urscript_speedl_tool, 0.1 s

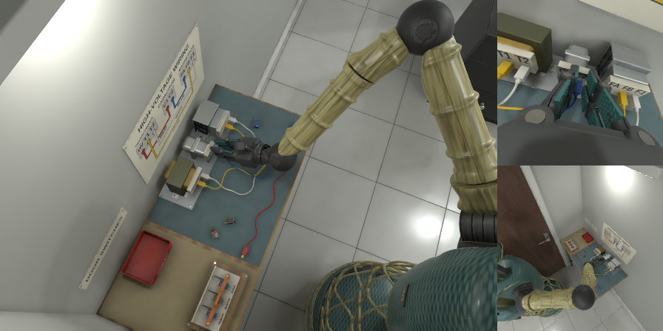R -54 1151 513, -80 50 33, 38 1 92, 17. Camera 1229, 3 93 37, 100 -3 0

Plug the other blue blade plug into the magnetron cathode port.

speedl(in_tool([0.026, -0.002, -0.102, 0.00, 0.00, 0.00]), a=5)
rq_move(216)
